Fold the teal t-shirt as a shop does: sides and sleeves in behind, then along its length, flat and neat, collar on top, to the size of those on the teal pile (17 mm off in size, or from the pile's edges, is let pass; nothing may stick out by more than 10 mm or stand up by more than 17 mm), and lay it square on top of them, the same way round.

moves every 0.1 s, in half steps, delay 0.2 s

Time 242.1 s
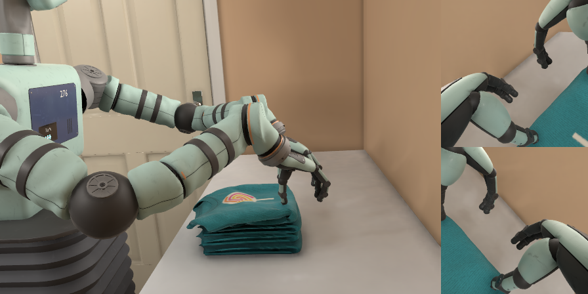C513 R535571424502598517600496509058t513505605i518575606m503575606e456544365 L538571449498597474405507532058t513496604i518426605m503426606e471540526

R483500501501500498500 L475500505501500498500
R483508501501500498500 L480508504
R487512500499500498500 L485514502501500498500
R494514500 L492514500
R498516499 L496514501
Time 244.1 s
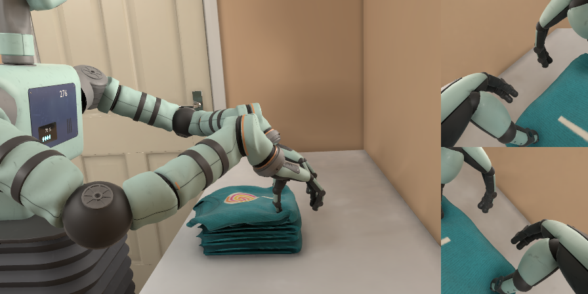C513 R534576424503599517600495509060t513503604i518575606m503575606e454547365 L537577450498597474405507531058t513496604i518426605m503426606e469543527

R502498499 L507498498
R502498499 L506498500
Rt500502500 L504498499
R500496500 L502496499500500500500
hold
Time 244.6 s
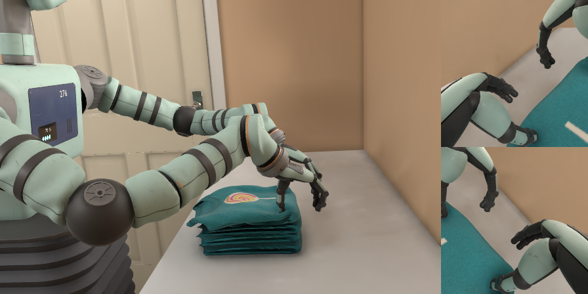C513 R535576424502598517600497509059t513504605i518575606m503575606e455546366 L539577449497596474405506531058t513496604i518426605m503426606e470542525

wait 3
Rt499501500 Lt500499501
L498494501
L498490501
L496486501
Rt500501500i500501500 L496482501t500500499
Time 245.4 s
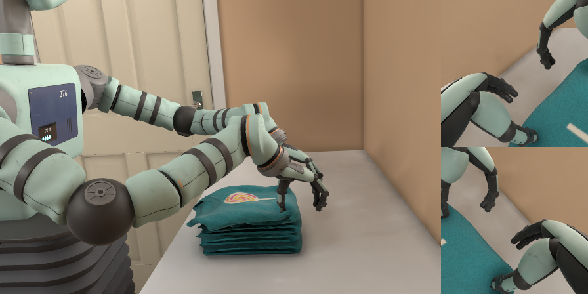C513 R535576424502598517600497509058t512504605i518575606m503575606e455546366 L540576449497596474405506531057t513495605i518426605m503426606e470542525

R498498499499500502500i500499500m500499500 L492484500502500501500t500501499
Rm500498500 L487490500501500502500
Rt500505500i500498500 L481496501501500504500
R498498501501498502500t500502500m500498500 L477498499501500504500i500501500
R498498501500498506500t500506500i500497500m500498500 L481502501500500506500t500499500
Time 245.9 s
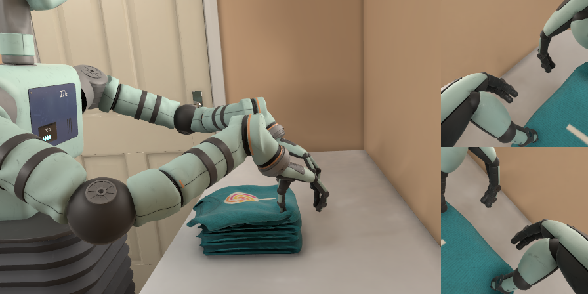C513 R535576424501599517600498509057t513504605i518574606m503574606e455546366 L538574450496597474405504531057t513496604i518426605m503426606e470541526

R498498499502500509500t501514499i500491500m500495499 L489506501502500509500m500501500
R496500499501502511500t500502500i500500499m500499500 L496510501501500511500t500495500i500502500
R494502500501500511500i500500499m500499500 L498514499502500509500t500499500i500499500m500500499
R494502500500500506500t499494500i500503500 L498512499500500506500i500501500m500501500
R496498499501500504500t499497500i500498500m500498500 L496506499t500499500i500502500m500503500
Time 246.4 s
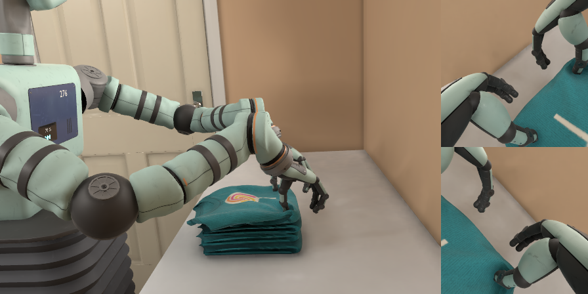C513 R534577424493598518599505509045t513512604i518569605m503570605e456544368 L535576450489596475405497531054t513493604i518427605m503427606e470541525

R494498498 L496502501t500493500i500504500m500502500
R492498500t500502500i500497500m500497500 L493498502502500501500t500497500i500501500m500502500
R492498500499500502500t500505500i500497500m500499500 Lt500498500i500501500
Rt501514499i500492500m500496499 L494498500499500502500t500490499i500507499m500505499
R494496498t500504500i500497500m500496500 L494498500t500498500i500502500m500502500
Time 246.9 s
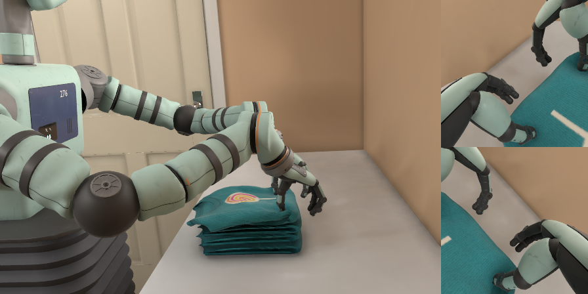C513 R533577424490598518599508509046t513510604i518568605m503568605e456544368 L534578450486596476405494531049t513491604i518429605m503429605e470541525

R494496500t500507499i500495499m500496499 L493498502t500496500i500505500m500505500
R494498500501500502500t499500500i500499500m500499500 L493498502i500503500m500504500
R494498500t499502500i500498500m500499500 L493498502499500502500t500494500i500505500m500502500
R494496498499500502500t500511498i500493499m500496499 L493498502t501484497i500511498m500505499
R492496498499500502500t500503500i500496500m500496500 L493496502501500502500t500498500i500504500m500504500
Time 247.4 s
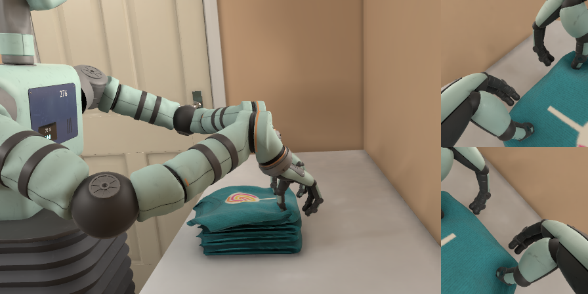C513 R532577424488598519599510509033t513518604i518562605m503564605e456544367 L533578450485596475405493531038t513485604i518435605m503435605e470541526

R492498500501500502500m500496501 L493496502t499499500i500502500m500504500
R494498500501500504500t499500501i500498501m500497501 L494498500t499501501i500501501m500504501
Rm500496501 L494498500499500502500m500504501
R494496498501500504500t500507499i500495499m500497499 L493498502501500504500t500498500i500504500m500504500
R492496500501500504500t502520493i500487496m500493497 L493498502i500501500m500501500
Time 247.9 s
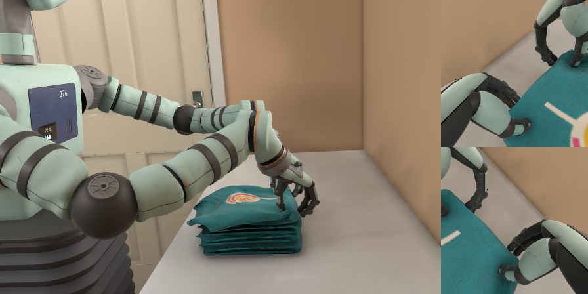C513 R531577424485597519599513509024t513522604i518557605m503559605e456544367 L531578451483596476405491531025t513479604i518442605m503440605e470541527

R494498500501500504500t503530487i499481493m500489496 L491498502501500502500t501487497i500509498m500505498
R494498498500500506500 L491496502501500504500t502477492i499516495m500509497
R494496498500500506500t502517492i499487495m500493498 L494496500500500506500t503472488i499520492m500511496
R494496500500500506500t502518491i500486494m501494498 L496498501500500506500m500509497
R494498500502500509500t502519491i500484494m501493498 L495498503500500506500i500514494m500507498
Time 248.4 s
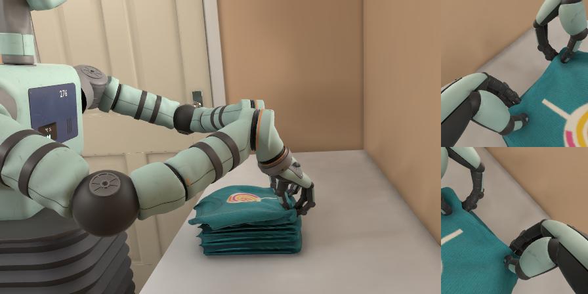C513 R529577423481596519598518509001t514536601i517549603m503551603e457543367 L530578451480595477406487531002t514464601i517452603m503448604e470541527

R494498498501500511500t502520490m501492497 L493498502500500506500t502483491i500515494
R494498498502500509500i498483493m500491497 L494496500500500506500t502482491m501507498
R496496499501500504500t502521489i498482492 Lt501482491i497516493
R498496499499500502500m500491497 Lt501481490i496516493m501507497
Rt503522488 Lt501480490i496517493m500508497
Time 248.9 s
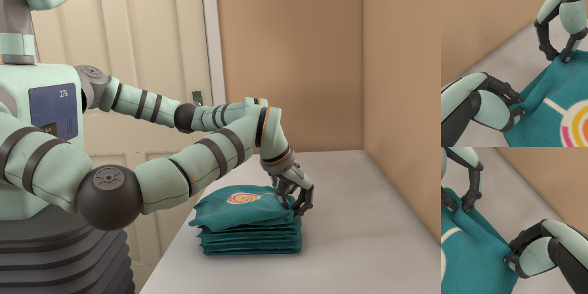C513 R528577423473594520596525510000t513536602i516549604m504550604e458542368 L529578451474594476407482531000t516463601i521453604m504452603e471540526

Rt503523488i499481491m500491496 L498498501i496517492
Lt501479489i496517492m500508497
Li498519491m500508497
Rm501490496 Lt502479488
Rt502524487i497481491 Lt503478488m501509496
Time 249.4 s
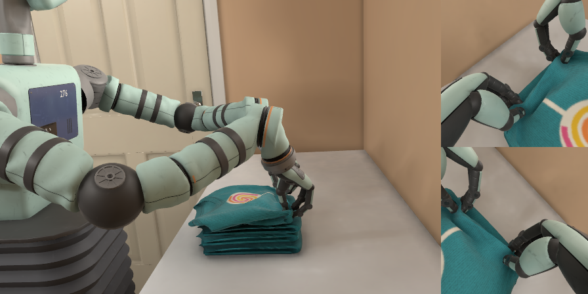C513 R528577423473594520596526509000t515537602i520548605m503549604e458542369 L529578452474594477407482531000t514463601i517452605m503453604e471540526

Lt503478488i499520491
hold
Ri498480491
Lt503477487i498520490m500509496
Rm501490495
R496496499t502525486i497480490 L498496499501502502500
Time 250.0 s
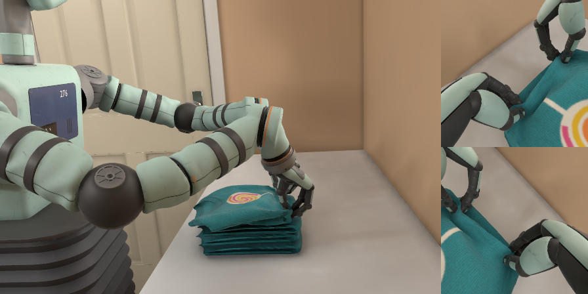C513 R528577424473594520596526509000t515536602i519548605m503548605e458542369 L529578452474594477407482531000t514463602i518453605m504453604e471540526

R498494499499502502500 Lt502476487
R498492499 L501492498501502504500
R498490499501502504500 L502488499500502506500m500509495
R501490498500502506500 L504488499500502508500
R501490498500502506500 L504488499502502509500
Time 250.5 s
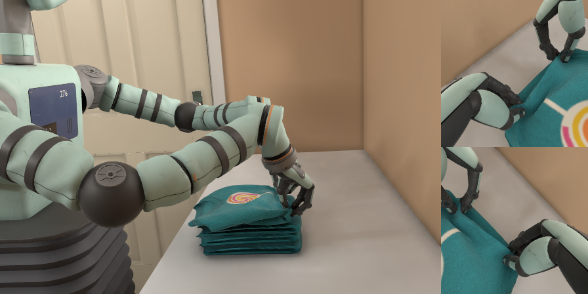C513 R528577423471594520596527508000t515536603i519548605m504548605e459541369 L529577451470593478408479532000t514463602i518453605m504453605e472538525

R502490501500504506500 L507490498502504509500
R502490499500504506500 L507492498502504509500
R501492498502502507500 L507492498502502509500
R500494500502502507500 L509492498502500509500
R501494498502502507500 L509494497502502509500
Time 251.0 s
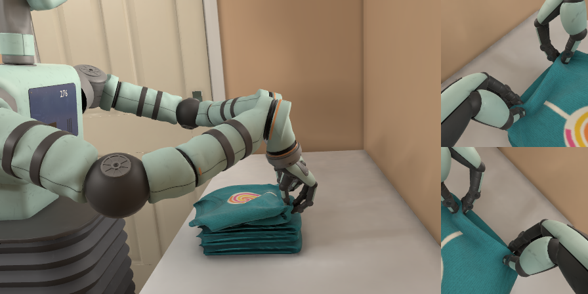C513 R529575423466591522594534506000t514536603i518548605m504548605e461538371 L531575451462590479411470535000t514463602i518453605m505454604e474535520

R502494499500500506500 L509494497502502509500
R502496499500500506500 L509496497502500507500
R501496498500502506500 L507496498500500506500
R501496498 L504498499501502504500
R498496499501500502500 L502496501501500502500
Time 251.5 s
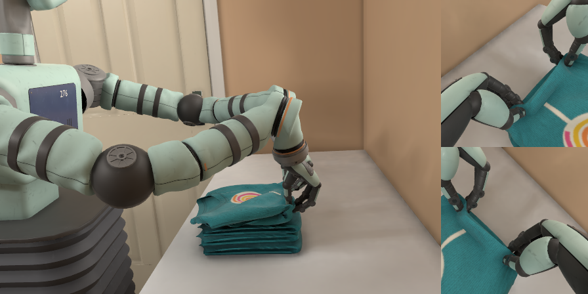C513 R530574423460589523592540505000t514536603i518548605m504548605e462536374 L535575450454587481414462535000t514463602i518453605m505454604e476532513

hold
hold
hold
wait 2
R498498499 L498496499
R500498500499500498500 L498496499499500498500
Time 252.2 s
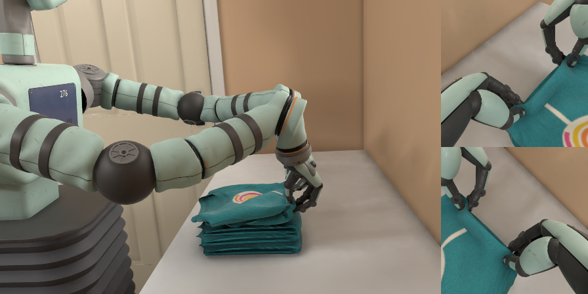C513 R531574423458588524591542505000t514536603i518548605m504548605e463535375 L535575450452586482415460535000t514463602i518453605m505454604e477531511

R502496499499500496500 L500498500499500496500
R502496499500500494500 L502498501500500494500
R504498499498500491500 L502496499498500491500
R504498499498500491500 L504496499498500491500
R504496501498500493500 L504498501498500491500
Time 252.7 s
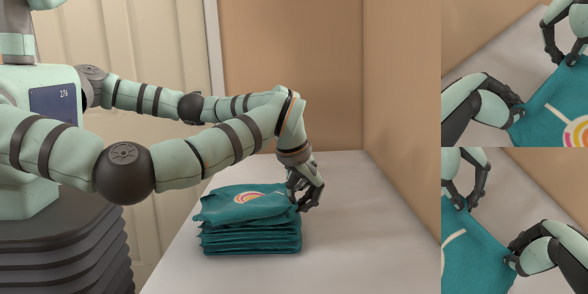C513 R532575423463590523593537505000t514536603i518548605m504548605e462536374 L536575450456588481413465535000t514463602i518453605m505454604e476532512

R504496499498500493500 L502498501498500491500
R502498499500500494500
L500498500499500498500
hold
hold
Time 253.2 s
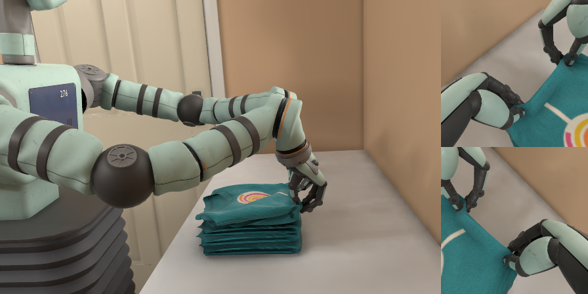C513 R534575422468592522595532504000t514536603i518548605m504548605e462536374 L538575450461590480411470536000t514463602i518453605m505454604e476533514

L496496501
hold
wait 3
L498498499
R498500501499500502500 L498500499501500502500
R498502501501500504500 L496502501503500505500
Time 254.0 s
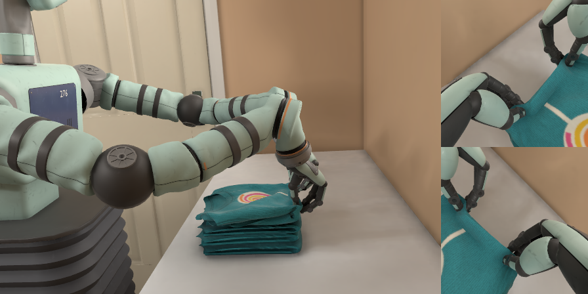C513 R534575422468592522595532504000t514536603i518548605m504548605e462536374 L538575450462590480411470536000t514463602i518453605m505454604e476533514

R496504499502500507500 L496504501502500507500
R496504499502500509500 L496504501501500511500
R496502501502500509500 L494504500501498511500
R494500500502500509500 L491500502501498511500
R492498500502500509500 L489498501501500511500
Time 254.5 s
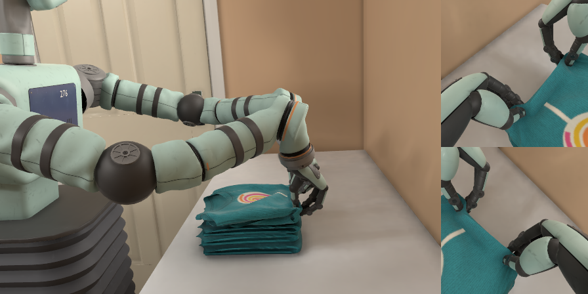C513 R533576423461589523592539505000t514536603i518548605m504548605e463535376 L537577450455587481414463535000t514463602i518453605m505454604e476532510

R489498501502500509500 L487498500502500509500
R487498500502500509500 L487498502503500509500
R487498500502500509500 L487498500502500509500
R489498501500500508500 L489498501500500506500
R492498500500500506500 L489498501501500504500
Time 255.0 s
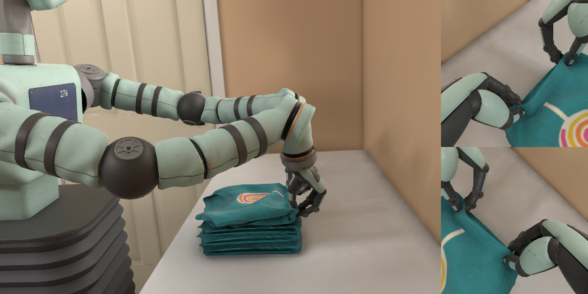C513 R531577423454585525588546506000t514536603i518548605m504548605e464534378 L535577450447583482418454534000t514463602i518453605m505454604e477531507

R492496500 L491496502501500502500
hold
hold
hold
hold
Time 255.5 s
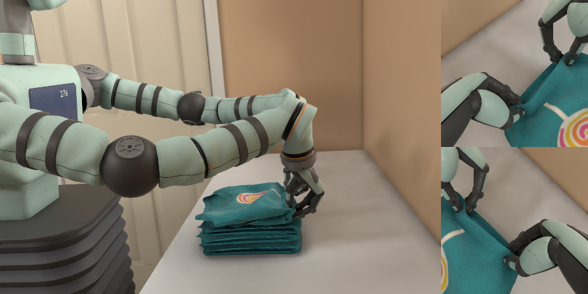C513 R530577423451584525587549506000t514536603i518547605m504548605e464534378 L534577450445581482419452534000t514463602i518453605m505454604e477531507

hold
L495498503
hold
L496496501
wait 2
R498496499499500498500 L500496500499500498500
R500496500500500494500 L502494501498502493500
R502494499500500494500 L502494501498502491500
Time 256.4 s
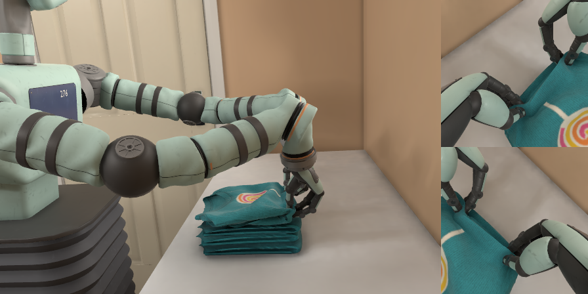C513 R530577423452584525587549506000t514536603i518547605m504548605e464534378 L534577450445582482419453534000t514463602i518453605m505454604e477531508

R502494499498500493500 L502494501498500491500
R502494501498500491500 L504494499498500491500
R502494501500500492500 L504494499498500491500
R500494500500500494500t501518491i498485493m499493497 L502494501500500494500t501484492i498515493m499506497
R498494499t499504499i499495498m499499499 L499494502499500496500t499497499i499505498m499500500
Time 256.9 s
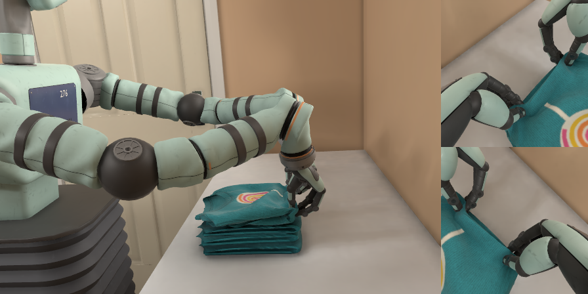C513 R532576423457587524590543505000t514536603i518548605m504548605e463535376 L536577450451585481416460535000t514463602i518453605m505454604e476532510

R499494498499500498500t499491502i500504500m499505501 L498492501t499510502i500495500m499494501
R498492499i501503500m500503501 L498492499501500498500i502497500m500496501
R498492499501498498500t499486501i501508500m501507500 L498492499501498498500t500515502i501492500m500492500
R498492499501498498500t499494501i500503500m500502500 L498494499499498498500t500506501i501497500m500497500
R498492499499500498500t500494500i500506500m500505500 L498494501t500506501i500494500m500495500
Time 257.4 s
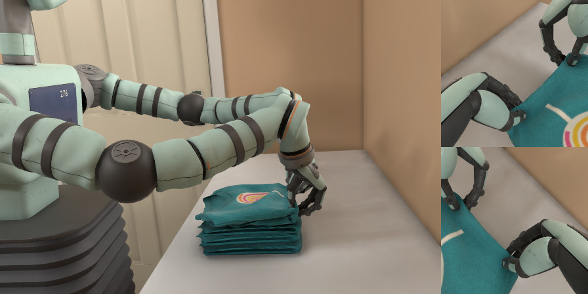C513 R532576423460589523591540505009t513530604i518550605m503551605e463535376 L537576450454587481414462535008t513470604i517450605m503449605e476532511

R498492499499500498500t500498500i500503500 L498492501501500498500t500502500i500498500m500498500
R498492499t500496500i500505500m500505500 L498492499501500498500t500504500i500495500m500495500
R498492501501498498500t500498500i500502500m500502500 L498492499499498498500t500502500i500498500m500498500
Rt500496500i500504500m500504500 L498492499499498498500t500504500i500496500m500495500
R496492499501500498500i500502500m500502500 Lt500502500i500498500m500498500
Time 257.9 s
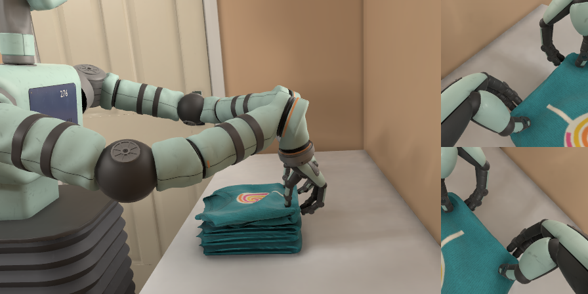C513 R533574423461589523592539506023t512522604i518557605m503557605e463535375 L537575450456588480413464535023t513478604i518443605m503443605e476532512

R496488499t500496500i500503500m500504500 L498490501501500498500t500504500i500496500m500496500
R496482499m500502500 L498482501i500498500m500498500
R496472499t500495500i500505500m500505500 L496472501t500506500i500495500m500495500
R494466498t500497500i500502500m500502500 L495464503t500502500i500498500m500498500
R492466498t500494500i500506500m500506500 L493464504501498502500t500506500i500494500m500494500
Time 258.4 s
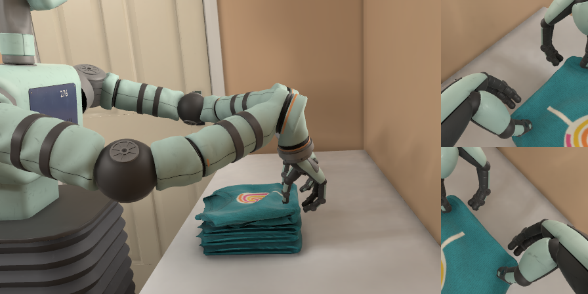C513 R533572422462590523592538506031t512517604i518561605m503561605e463534374 L537572450457588480413465534031t513482605i518439605m503438605e477530513

R489466497499500504500t500498500i500502500m500502500 L490466505503496505500t500502500i500498500m500498500
R483470493498502506500t500494500i500506500m500506500 L485470508505496506500t500506500i500494500m500494500
R479472494498502506500t500498500i500502500m500502500 L480472511506496506500t500502500i500499500m500499500
R473474492498502508500t501494500i500506500m500506500 L474472511506494508500t500506500i500494500m500495500
R466476490498502508500t501498500i500502500m500501500 L469474514506494508500t500502500i500498500m500499500
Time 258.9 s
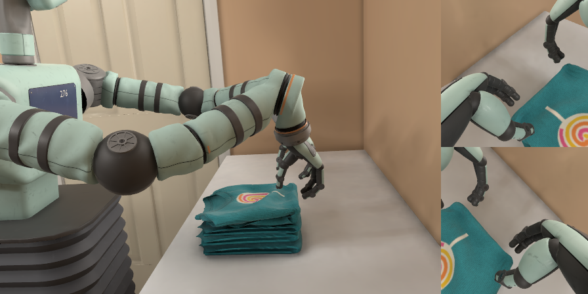C513 R530564421460589522592540505044t512511604i518567605m503568605e464531372 L535564452455587481413462531044t512488605i518432605m503432605e478526516

R459478490500502508500t500494500i500506500m500505500 L462476516506494508500t500506500i500494500m500494500
R453480488500504508500t500498500i500501500m500501500 L457478518506494508500t500502500i500499500m500498500
R450484487498504508500t500494500i500505500m500506500 L452482521506494508500t500506500i500495500m500494500
R446488486499502510500t500498500i500502500m500502500 L447486522506494508500t500503500i500498500m500498500
R446490486500500508500t500495500i500505500m500505500 L448490520506496508500t500505500i500495500m500495500
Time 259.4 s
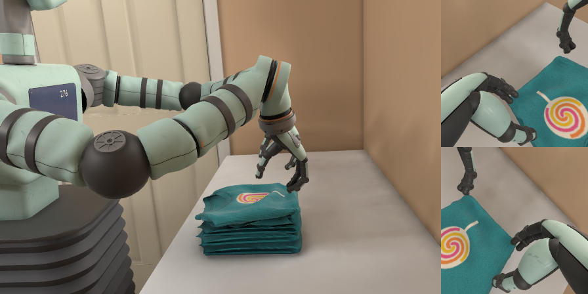C513 R520558419455586523589546502054t513506604i518573605m503572605e461530363 L525558456450585483414454523054t512493605i518428605m503428605e477524525

R452492487498502506500t500498500i500502500m500502500 L453492517504496507500i500497500m500498500
R464494489500502506500t500496500i500503500m500504500 L464494514503498505500t500503500i500497500m500496500
R477496493 L478496510m500498500
R489498497499500502500t500498500 L488498505501500502500
L496498501
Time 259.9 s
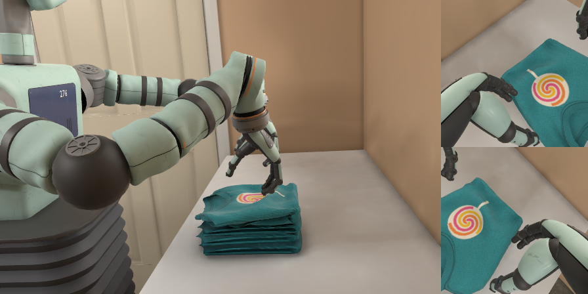C513 R508557415450584523586551500064t513501605i518577605m503578605e457529355 L514557461447583485416449518064t512499605i518422605m503422605e475522533

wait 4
L498496499
hold
hold
R494496498499500498500t500501500m500499500 L497498503499498496500
R491496495500502494500t500502500i500499500m500498500 L494498506500498492500
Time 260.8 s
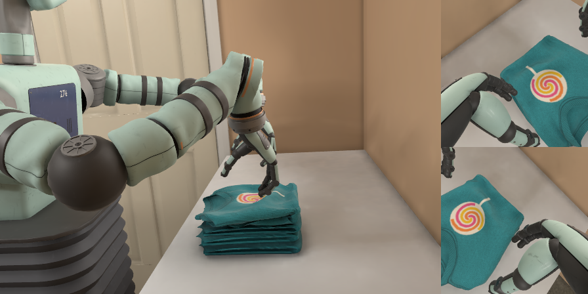C513 R507557415450583522586552500066t513500605i518578605m503579605e457529355 L513557461446583485416448517065t512499605i518422605m503422605e475522533

R488498492500504487500t500506501i500496501 L488498513500496487500
R485502487498506480500t500502500i500498500 L483500520499494481500
R482506484497506476500t500505500i500496500m500498500 L482502524501492477500
R480508483497508474500t501513500i499492500m500495500e470532474 L482508524499492475500
R481512486497508474500t500501500i500499500m500497500e469536478 L483512522500492473500
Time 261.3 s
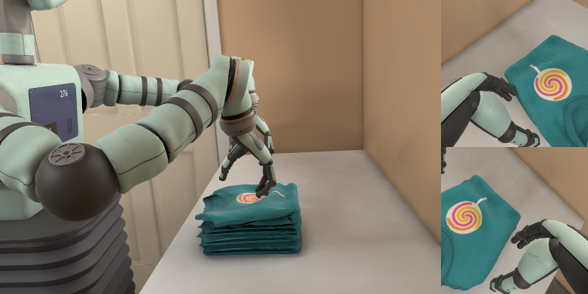C513 R505558413461589523591541496060t513504605i518575606m503577605e453532349 L511558465457589483410459514065t512499605i518422605m503422605e471524541

R483514488497508474500t500507500i500495500m500496500e468536482 L483516520500492473500
R485516489497508474500t499496500i500501500m500498500 L487518517500492473500
R486520492498508472500t500499500i500499500m500497500 L488520513500492473500
R490522493495508474500 L488522511500492473500
R492522493497508476500 L491524508501492475500
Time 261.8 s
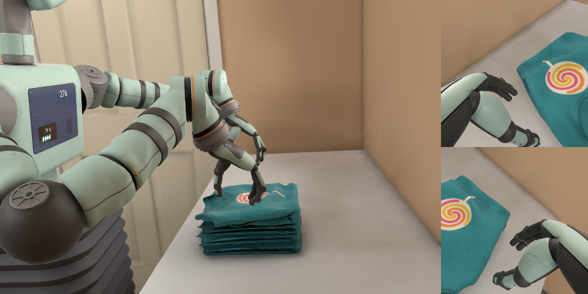C513 R502562409487597522598516488049t513510605i518570606m503572605e443542343 L508562470483596480401484507065t512500605i518422605m503422605e464530550

R495528496498504485500 L494528505500496485500
R497534497 L497534503
R498538499 L499540502
R498538499 L500542500
R497532503 L497534495
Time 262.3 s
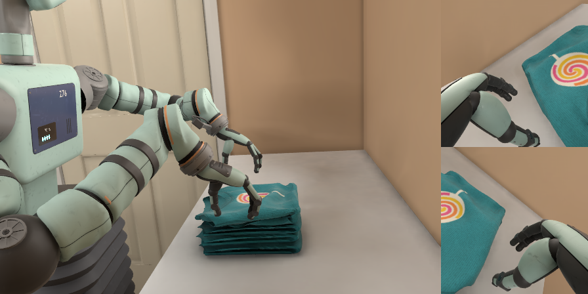C513 R501571408501598520599502484050t513508605i518570606m503571605e437549343 L508571472498598479400499503065t512500605i518422605m503422605e459537552

R498526508 L496526493
R499516510 L497518491
R498508508 L498510493
R498502506 L497502495
R499498504 L497498495
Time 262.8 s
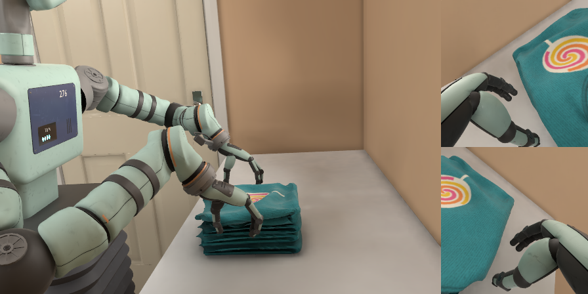C513 R501579410501598520599502484050t513508605i518570606m503571605e435553344 L508580470498598479400498503065t512500605i518422605m503422605e458542550

R499496504 L497496495
R498498508 L498496493
R499498510 L497496491
R499496510 L497498491
R499496510 L497498489
